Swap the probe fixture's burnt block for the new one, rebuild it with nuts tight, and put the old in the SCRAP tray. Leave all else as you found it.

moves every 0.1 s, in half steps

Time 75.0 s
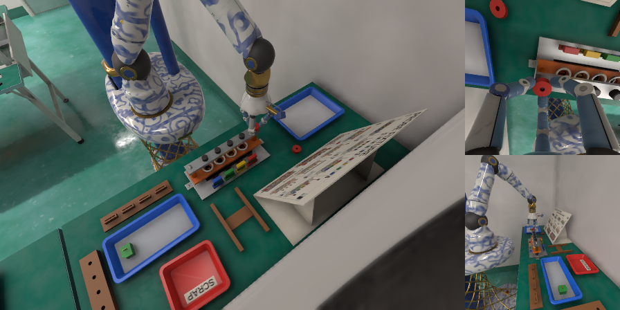C558 R512638363500600500403500476027t500479647i519511647m482511648e457526397

R500500500t500504498i495497497m505497497
Rt500506496i492495495m509494494
R500500500500494500500t500507496i490494495m510493494
R500498500500456500500
R500498500500414500500t500508497m510494495
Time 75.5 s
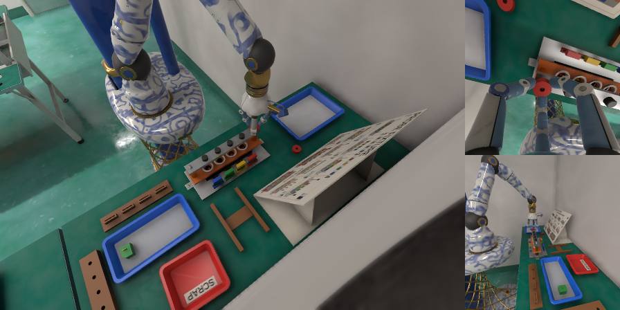C558 R512639363500600500411500455026t500479646i518511647m482510647e457526396

R500498500500394500500i490494495m511494494
R500496500501390498500t500510496m513493494
R500496500502390499500i488493494m514493493
R500496500502392501500
R500496500500392500500
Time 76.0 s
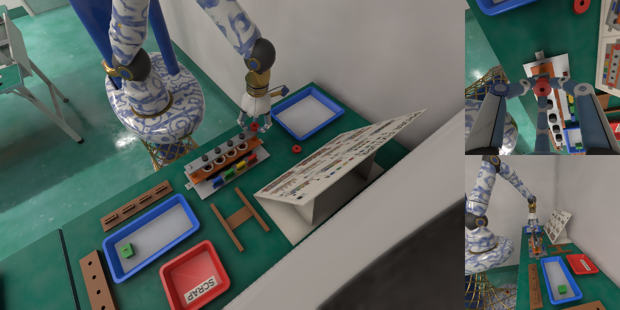C558 R513638363500600500492500400026t500479646i518511646m482510646e455525391

R499496502501392498500
R500496500502392499500
R500496500502392501500
R500496500500392500500
R500496500501392498500
